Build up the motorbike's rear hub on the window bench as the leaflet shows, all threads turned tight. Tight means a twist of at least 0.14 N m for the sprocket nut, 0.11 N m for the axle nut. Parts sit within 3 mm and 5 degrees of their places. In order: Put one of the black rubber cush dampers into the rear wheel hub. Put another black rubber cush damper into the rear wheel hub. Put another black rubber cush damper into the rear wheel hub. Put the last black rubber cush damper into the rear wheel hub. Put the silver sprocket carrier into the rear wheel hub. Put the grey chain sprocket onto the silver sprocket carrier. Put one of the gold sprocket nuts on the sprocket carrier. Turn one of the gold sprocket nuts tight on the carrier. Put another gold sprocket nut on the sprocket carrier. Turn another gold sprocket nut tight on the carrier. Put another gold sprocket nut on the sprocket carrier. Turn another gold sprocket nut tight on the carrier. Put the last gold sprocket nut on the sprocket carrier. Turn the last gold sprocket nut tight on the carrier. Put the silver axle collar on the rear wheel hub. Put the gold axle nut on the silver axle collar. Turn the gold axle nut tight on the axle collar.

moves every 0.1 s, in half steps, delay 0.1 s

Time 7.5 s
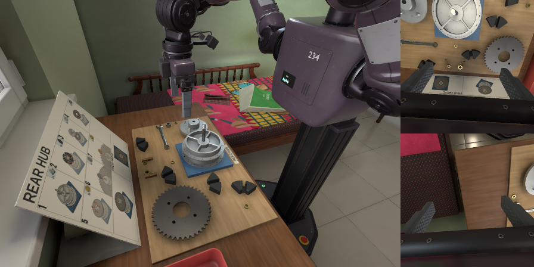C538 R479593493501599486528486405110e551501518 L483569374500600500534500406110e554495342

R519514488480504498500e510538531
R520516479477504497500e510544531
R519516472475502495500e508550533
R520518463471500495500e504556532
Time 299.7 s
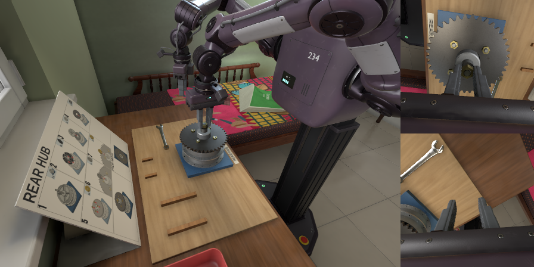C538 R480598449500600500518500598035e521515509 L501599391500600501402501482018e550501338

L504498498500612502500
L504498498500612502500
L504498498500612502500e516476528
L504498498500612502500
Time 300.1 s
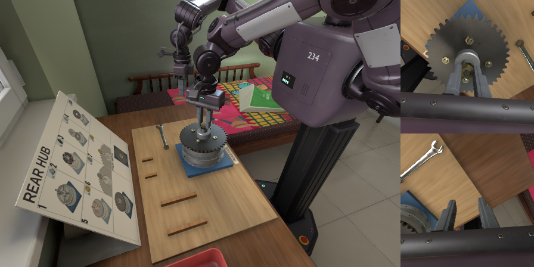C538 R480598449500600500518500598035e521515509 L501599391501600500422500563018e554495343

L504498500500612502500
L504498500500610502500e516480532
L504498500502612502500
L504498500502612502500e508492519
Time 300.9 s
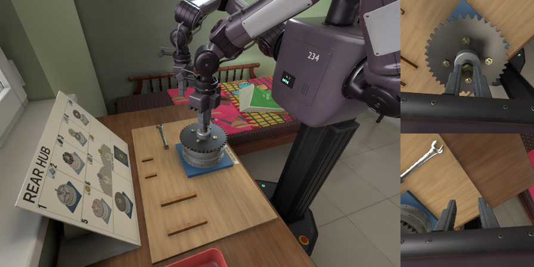C538 R480598449500600500518500598035e521515509 L501599390500600500574500567018e558489350

L504498500502610502500e499502504
L504498500502612502500e496504500
L504498500502612500510e494506497
L504498500500612500507e494506497
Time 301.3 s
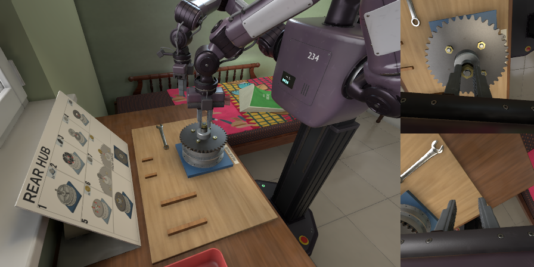C538 R480598449500600500518500598035e521515509 L501599390500600500599500488018e559489350

L504498500500596502500
L504498500502516500500
L504498500502432500500
L502498498500394500500
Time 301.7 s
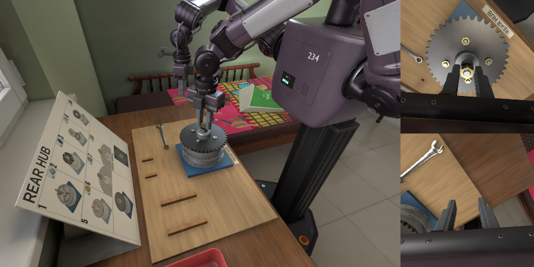C538 R480598449500600500518500598035e522515509 L501599391500600501589500454025e558490348

L500500498500388500500
L502500498500388500500
L502498498500388500500
L502498500500388498500
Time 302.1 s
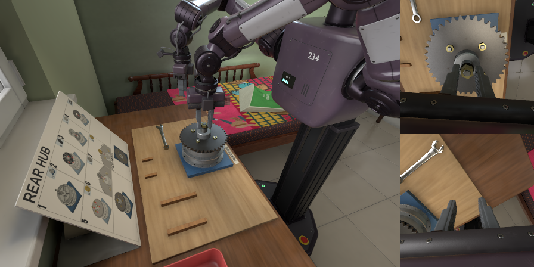C538 R480598449500600500518500598035e521515509 L501599390500600501593500537025e553496341

L504500500500388498500
L504500500498388500500
L502498498498388500500
L502498498500388500500e484526488
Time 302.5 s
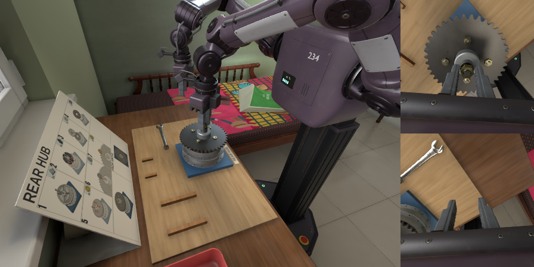C538 R480598449500600500518500598035e521515509 L501599391500600500532500595025e549503336

L504500500500390500500
L504500500500390500500e487518496
L502498500500388498500
L502498500500388498500
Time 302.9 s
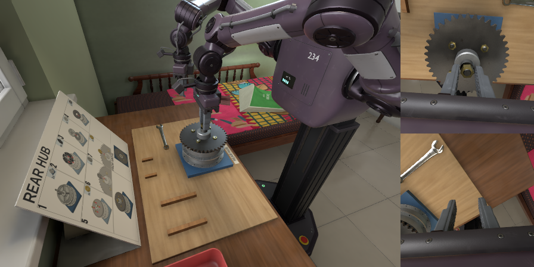C538 R480598449500600500518500598035e521515509 L501599390500600500449500586025e546507334

L504500498500388500500e491518495
L502498498500388500500e500498504
L504498500500388500500e501496506
L504500500500388498500e499500506
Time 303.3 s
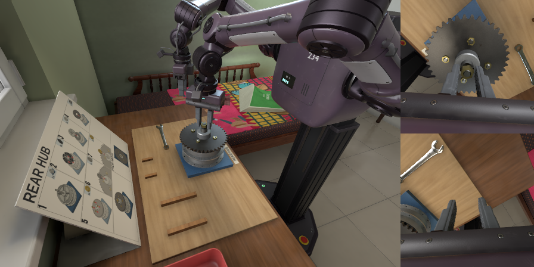C538 R480598449500600500518500598035e521515509 L501599390500600501402500518025e546509333

L504500500500388498500e499500506
L502498500500388500500e496504502
L502498498500390500484e499500504
L504498498500388498500e496504502
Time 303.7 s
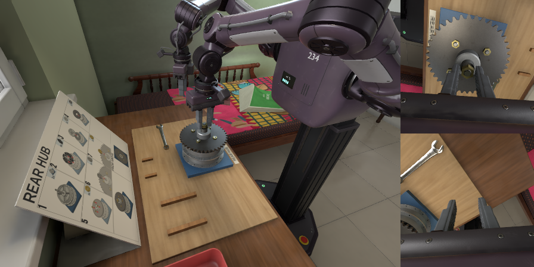C538 R480598449500600500518500598035e521515509 L501599391500600501423500437025e546508333

L504498500500396498500
L502500500500436500500
L502500498500478500500
hold
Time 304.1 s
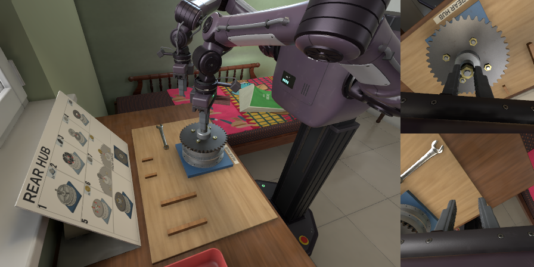C538 R480598449500600500518500598035e521515509 L501599390500600500472500404019e545511332

hold
hold
hold
L504500500500548500500
L504500500500596502500e510476513
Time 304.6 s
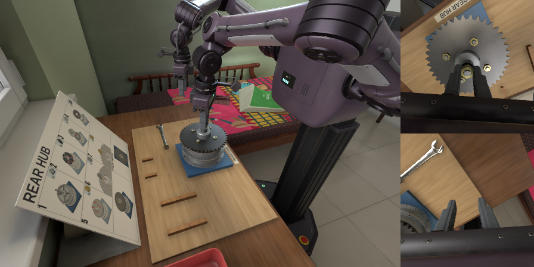C538 R480598449500600500518500598035e521515509 L501599390501600500468501405018e545510333

L504500500500612502500
L504500500500612500500
L504500500500612500500e512472519
L504500500502612502500
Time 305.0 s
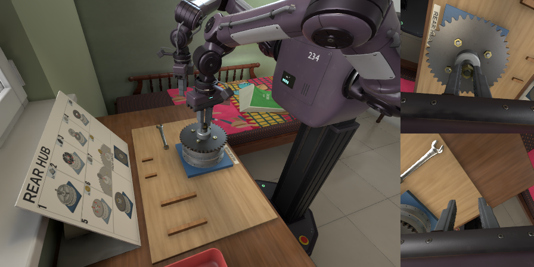C538 R480598449500600500518500598035e521515509 L501599390500600500408500461018e548504336

L504500500500612500500
L504500500500612500500e515474524
L504500500500612500500
L504500500500612502500
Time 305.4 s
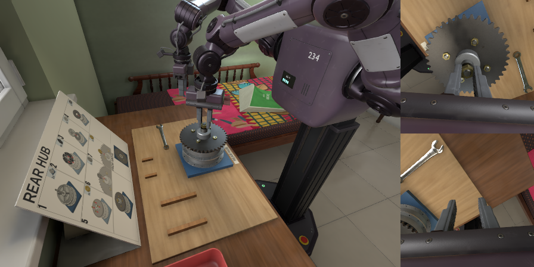C538 R480598449500600500518500598035e521515509 L501599390500600500411500545018e552498341

L504500500502612502500e517476526
L504500500500612500500
L504500500500612502500
L504500500502612502500
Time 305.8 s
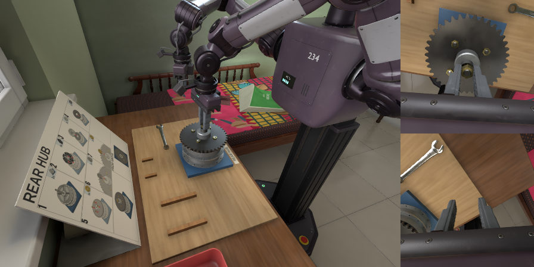C538 R480598449500600500518500598035e521515509 L501599390500600500476500597018e556492346

L504500500500612500500
L504500500500612500500e507490521
L504500500502612502500e501498506
L504500500502612502500e498502500
